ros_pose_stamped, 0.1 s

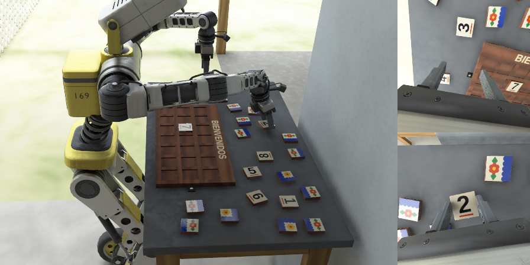R 589 97 861, 34 9 -94, 24 -97 0, 50. L 362 330 972, 0 0 -100, 0 -100 0, 70. Base. Camera 165 -1304 1740, 9 83 -55, 100 -9 4
right_pose: {position: {x: 0.5886, y: 0.0970, z: 0.8606}, orientation: {x: -0.977, y: -0.121, z: -0.177, w: 0.022}}
right_gripper: {position: 0.0498}
left_pose: {position: {x: 0.3622, y: 0.3298, z: 0.9716}, orientation: {x: -1.000, y: -0.001, z: -0.001, w: 0.001}}
left_gripper: {position: 0.0699}
base: {forward: 0.0000, left: 0.0000, turn_left: 0.000}

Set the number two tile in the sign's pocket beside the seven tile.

right_pose: {position: {x: 0.5617, y: 0.0905, z: 0.8833}, orientation: {x: -0.978, y: -0.110, z: -0.175, w: 0.020}}
right_gripper: {position: 0.0410}
left_pose: {position: {x: 0.3797, y: 0.3214, z: 0.9647}, orientation: {x: -1.000, y: 0.004, z: -0.001, w: 0.001}}
base: {forward: -0.0001, left: 0.0000, turn_left: 0.000}
